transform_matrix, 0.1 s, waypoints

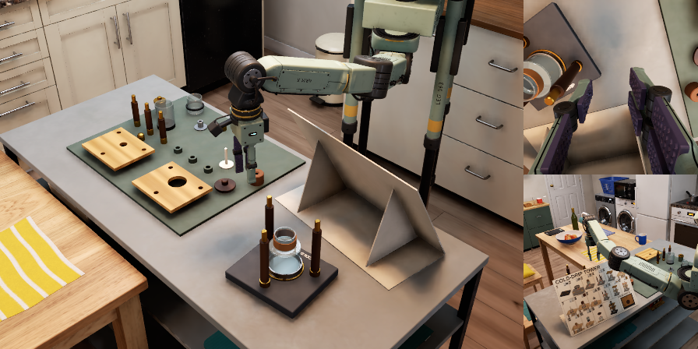R 848 -195 1011, 0 0 -100, -75 -66 0, 38. Base. Camera 1906 274 1828, -75 -31 -58, -37 93 -1
matrix: 0.664 -0.748 0.002 0.848 -0.748 -0.664 -0.001 -0.195 0.002 -0.001 -1.000 1.011; gripper: 0.038
base: 0.000 0.000 0.000

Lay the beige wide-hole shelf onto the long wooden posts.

matrix: 0.329 -0.944 0.002 0.801 -0.944 -0.329 0.000 -0.276 0.001 -0.002 -1.000 0.996
